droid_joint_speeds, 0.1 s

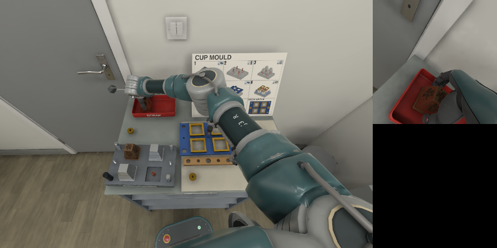R joints 79 2 -109 47 -123 54 -101, 718 34 46, -2 1 -100, 97 -23 -2, 60, tips 15 9 125, 24 84 126, 7 84 126, -10 41 57, -22 41 52. Torso joints 787. Base. Head -16 55. Camera 125 -21 647, 55 -16 -82, -27 -96 0

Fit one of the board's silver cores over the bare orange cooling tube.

[0.24, 0.12, 0.07, 0.31, 0.09, 0.22, 0.00, 0.20, 0.000, 0.000, 0.000, 0.000, 0.000, 0.000, 0.000, 0.000, 0.000, 0.000, -0.002, 0.012, -0.001, -0.002, 0.014, 0.000, 0.000, 0.000, 0.00, 0.00, 0.00]
